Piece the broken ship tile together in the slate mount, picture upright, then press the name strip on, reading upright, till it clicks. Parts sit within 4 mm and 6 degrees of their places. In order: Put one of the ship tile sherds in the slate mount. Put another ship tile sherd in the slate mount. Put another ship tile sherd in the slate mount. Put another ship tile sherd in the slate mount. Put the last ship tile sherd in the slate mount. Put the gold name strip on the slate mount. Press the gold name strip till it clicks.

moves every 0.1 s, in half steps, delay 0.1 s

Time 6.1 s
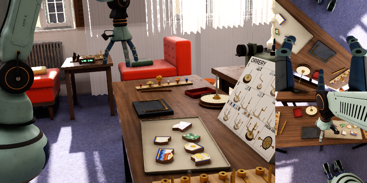C515 R486556580501600500470500595142t500418647i571541647m429541647e419463532

hold
R500506500
R500518500e500518500
R500534500e500536500
R498546500e502544500
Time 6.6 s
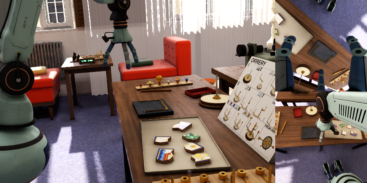C515 R486561580501600500470500595142t500418647i571541647m429541647e419467532

R500552500e506542503
R502548500e506540501
R502542500e502540500
R500540500e502540498
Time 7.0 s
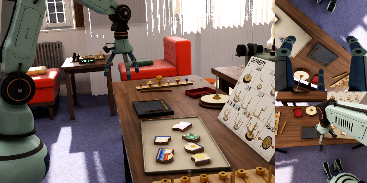C515 R486571580501600500470500595142t500418647i571541647m429541647e420476533

R500538500e502540498
R500530500e498538496
R498516500e496528496
R498502500
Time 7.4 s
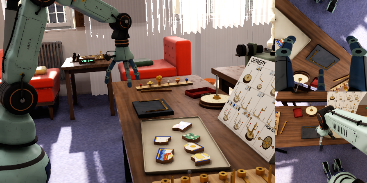C515 R486577580501600500470500595142t500418647i571541647m429541647e420484532

hold
hold
hold
R505504491500502500500t500502500i498499500m502499500
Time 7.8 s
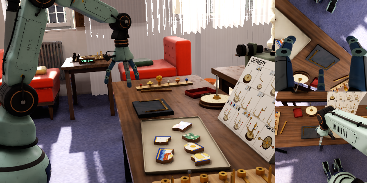C515 R486577580501600500470500595142t500418647i571541647m429541647e420484532

R511508477500504500500t500512500i490494500m510494500
R519514458498508500500i490494500m510494500
R529522439498510500500t500510499i491495499m509495499
R540528418496514502500t500507499i491495499m509495499
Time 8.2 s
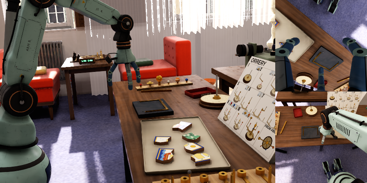C515 R491581569500600499476501597121t500431647i559534647m441534647e420484531

R547534405496518502500t500506500i490495500m510495500
R550538397496520500500t500506500i489494500m511494500
R550538395496518500500t500506500i489494500m511494500
R551538393494518499500t500507500i490494500m510494500
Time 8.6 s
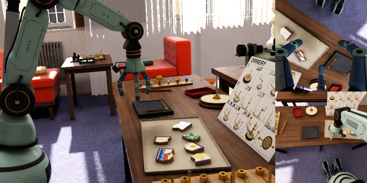C515 R501588549499600497489503599100t500438646i548528647m452528647e426486530

R550538395494520497500t500508500i490494500m510494500
R551538393494520497500t500508500i496497500m504497500
R550538397494518499500t500509500i496497500m504497500
R547546403494518499500t500509500i497498500m503498500
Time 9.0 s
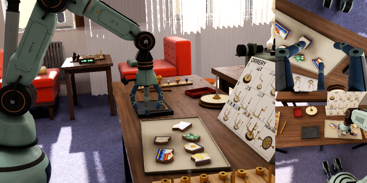C515 R513598523498600494505506600080t500449646i540523647m460523647e437491526

R542554416494514497500t500505500i499499500m501499500
R534558433496512498500t500509499i485492497m515492497
R524558452496508498500t500504500i499500500m501500500
R513542475496504498500t500513498i485491496m515491496
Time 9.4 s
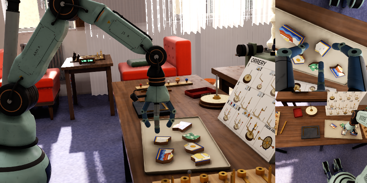C515 R519609511498600492512508599062t500457646i532518645m468518645e448497522

R505524493t500500501i506503501m494503501
R500510498
hold
hold
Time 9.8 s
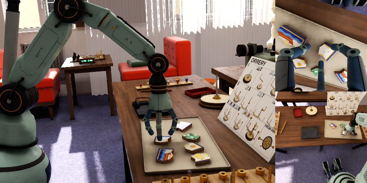C515 R520612509499600491513509599068t500458647i536521646m464521646e449499522

hold
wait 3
R500508500500502500500
R500518502500504502500
R500524502
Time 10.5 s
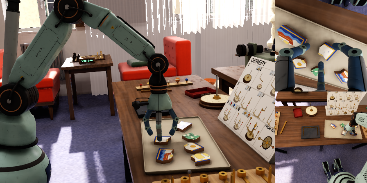C515 R519614510498600491514509599070t500457647i537521646m463521646e451499522

R500524500
R500518500
R500514500
hold
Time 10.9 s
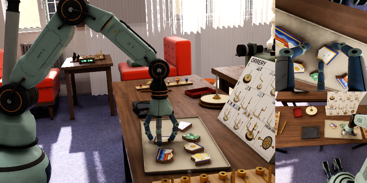C515 R520618510498600491514509599070t500457647i537521646m463521646e453501522

hold
hold
Ri494497501m506497501
hold
Ri494496501m507497501
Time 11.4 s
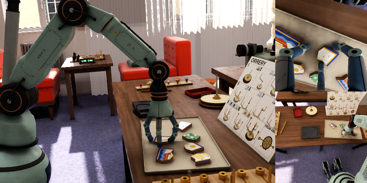C515 R519618510498600491514509599067t500457647i535520647m465520647e453501522

Ri493496500m507496500
Ri492496500m508496500
Ri492496500m508495500
Ri491497499m509496499
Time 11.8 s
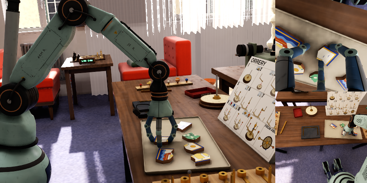C515 R519618510498600491514509599059t500457647i531516648m470516648e453501522

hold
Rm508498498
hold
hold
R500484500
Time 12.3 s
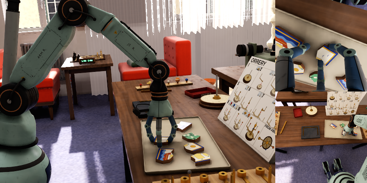C515 R519618510498600491514509599058t500457647i530516648m470515648e453501522

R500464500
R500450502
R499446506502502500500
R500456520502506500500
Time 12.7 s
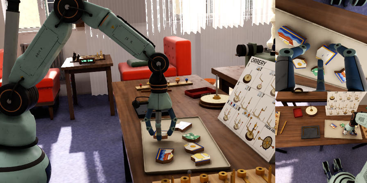C515 R519607511498600492516508598050t500457647i524514647m476514647e448498522

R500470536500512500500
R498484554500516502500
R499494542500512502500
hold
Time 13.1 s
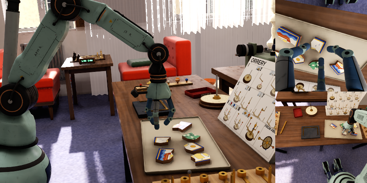C515 R519604519497600491524509597048t500457647i522514647m477514647e446496525

hold
R499496492500496500500t500506500i506503500m494503500
R500494486500494500500t500499500i515508500m485508500
R501494478500490498500
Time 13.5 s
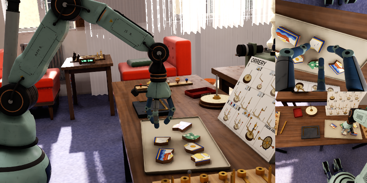C515 R519603518497600491522509597053t500460647i527516647m473516647e446496525

R499496472500486498500
R499510472500486498500
R499528476500488500500
R500542484
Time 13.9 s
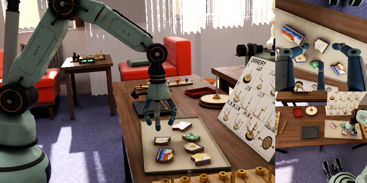C515 R519607512499600492512509599071t500457647i537522647m463522647e446496523

R501544492500498500500
R500530498
hold
hold
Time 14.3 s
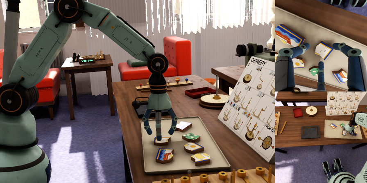C515 R519612511499600492512508599071t500456647i537522647m463522647e449498523

hold
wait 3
R500498498500502500500
R500496496500506500500
R501496492500510500500
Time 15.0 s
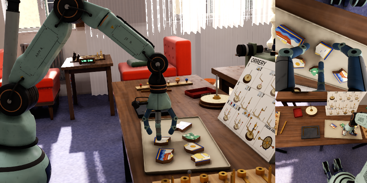C515 R519611510499600492515508599071t500456647i537522647m463522647e449498522

R499498492498512500500
R499502492498510500500
R501506494500508500500
hold
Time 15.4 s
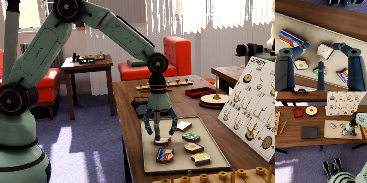C515 R519612509498600491521509597071t500456647i537522647m463522647e449499522

hold
hold
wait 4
R500508500
R500518498
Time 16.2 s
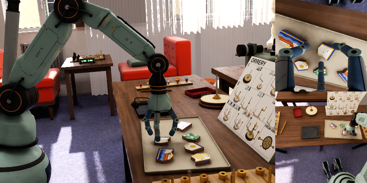C515 R519612509498600491522509597071t500456647i537522647m463522647e450499522

R500522498
R500522500
R500518500
R500514500
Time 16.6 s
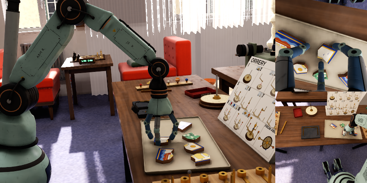C515 R519617509498600491522509597071t500456647i537522647m463522647e452501522

hold
hold
hold
Ri493495501m507496501
hold
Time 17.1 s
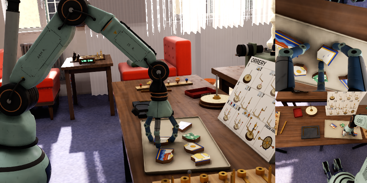C515 R519618509498600491522509597069t500456647i536521647m464521647e453501522

Ri493495501m507496501
Ri492495500m508496500
Ri491495498m508495499
Ri490496498m509496499
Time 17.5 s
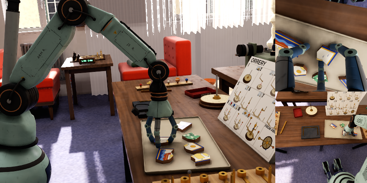C515 R519618509498600491522509597060t500456647i531516648m469517648e453501522

Ri491498498
Rm508499499
hold
hold
R500484500
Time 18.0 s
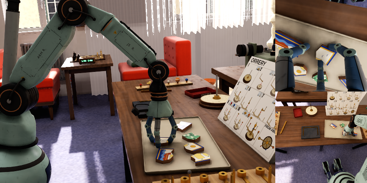C515 R519618509498600491522509597059t500456647i530515648m469515648e452501522

R500464500
R500450502500502500500
R499446506
R500454520500506500500
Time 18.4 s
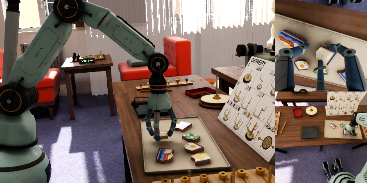C515 R519607510498600491523509597059t500456647i530515648m469515649e448497522

R500468538500512500500
R499484558500518502500
R499492576502522502500
R499496597502528502500
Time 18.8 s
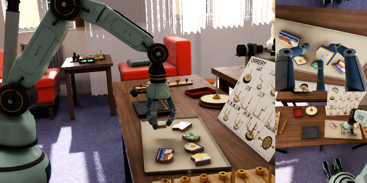C515 R519604524496600492537509592059t500456647i530515648m469515649e446496526

R497498610502534500500
R496500620502536500500
R498500623502538502500
R498502623502538502500
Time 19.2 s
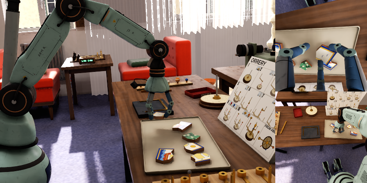C515 R518604547494600493559509581059t500456647i530515648m469515649e448499534

R496500620502536502500
R496500622502538502500
R498500623504538500500
R498500625504538500500
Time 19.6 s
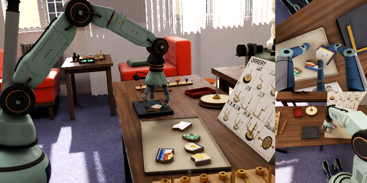C515 R517604578491600497581509558059t500456647i530515648m469515649e451504544

R498500621502536500500
R498502623502538500500
R498502621504538500500
R496500618504536500500
